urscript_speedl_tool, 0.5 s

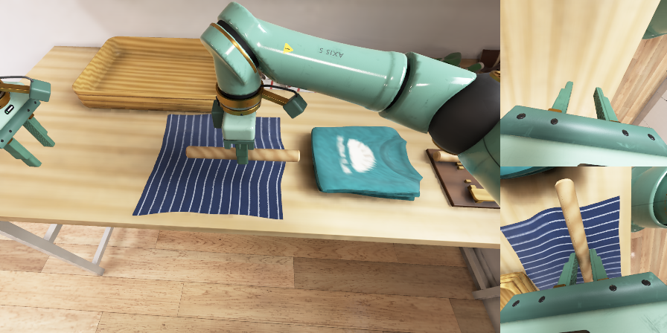R -13 369 298, 1 100 0, -5 0 -100, 23. L -412 371 303, -2 100 -1, -5 -1 -100, 40. Base. Head 3 54. Camera 1236, 0 81 58, 100 0 0

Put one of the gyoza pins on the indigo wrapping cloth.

speedl(in_tool([-0.065, 0.003, 0.024, 0.00, 0.00, 0.00]), a=5) # right
rq_move(212) # right
speedl(in_tool([0.000, 0.000, 0.000, 0.00, 0.00, 0.00]), a=5) # left
rq_move(162) # left
set_base([0.000, 0.000, 0.000])
set_head([0.00, 0.00])
